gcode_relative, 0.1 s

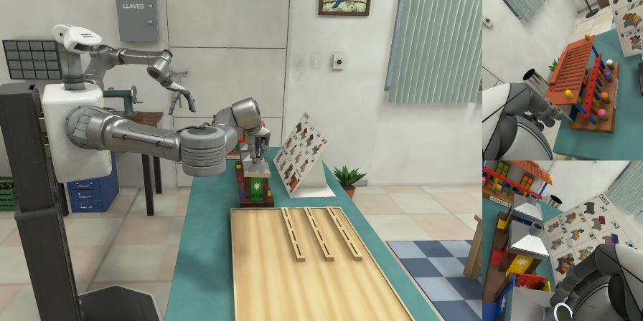R 616 -231 203, 5 4 -100, 80 59 6, 20, tips 15 32 134, 26 66 135, 6 69 135, -11 47 60. L 512 332 266, 0 0 -100, -97 -26 0, 104, tips 9 10 133, 25 -112 135, 6 -113 135, -11 -113 131. Base. Camera 37 -1272 649, 42 84 -36, 90 -44 1

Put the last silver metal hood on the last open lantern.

T1 G91 G1 X9.8 Y17.8 Z-0.3 A-0.1 B0.2 C-0.2 S5.1
